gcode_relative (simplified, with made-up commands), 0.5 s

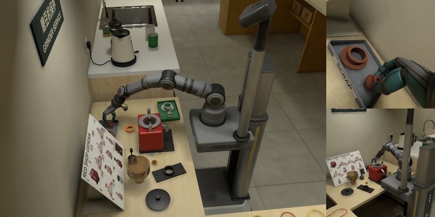R 653 -147 53, 0 0 -100, 98 18 0, 16, tips 13 25 104, 20 54 105, 6 53 106. Base. Camera 433 1270 1252, -6 -78 -62, -100 8 -1

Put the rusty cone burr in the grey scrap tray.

G91 G1 X-0.3 Y0.2 Z-8.2 A0.0 B0.0 C0.0 S1.2
